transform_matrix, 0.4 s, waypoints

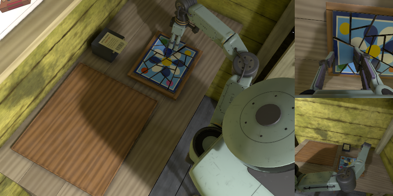R 693 -384 65, 0 1 -100, -36 93 1, 53. Base. Camera 172 477 1267, 29 -39 -87, -70 -71 9
matrix: -0.934 -0.357 0.000 0.693 -0.357 0.934 0.007 -0.384 -0.003 0.006 -1.000 0.065; gripper: 0.053
base: 0.000 0.000 0.000

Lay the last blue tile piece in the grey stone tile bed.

matrix: -0.958 -0.286 0.000 0.697 -0.286 0.958 -0.003 -0.393 0.001 -0.003 -1.000 0.055; gripper: 0.048
